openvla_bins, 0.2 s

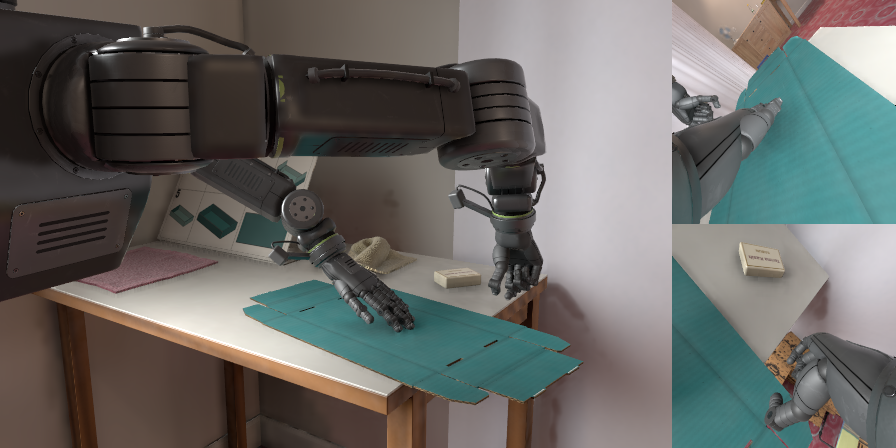R 255 116 929, -23 96 -14, 55 24 80, 28, tips 13 11 90, 13 67 91, 5 37 63, -8 34 56, -18 33 50. L 32 164 952, 8 96 26, -83 -8 56, 25, tips 46 -87 62, 23 -120 81, 3 -130 85, -15 -122 82, -33 -103 72. Base. Camera 1082, -1 -98 -20

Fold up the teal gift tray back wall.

128 128 128 128 128 128 91 128 128 128 128 128 128 128 128 128 128 128 128 128 128 128 129 128 127 128 128 128 71 128 128 128 128 128 128 129 128 127 128 128 128 128 128 128 128 128 128
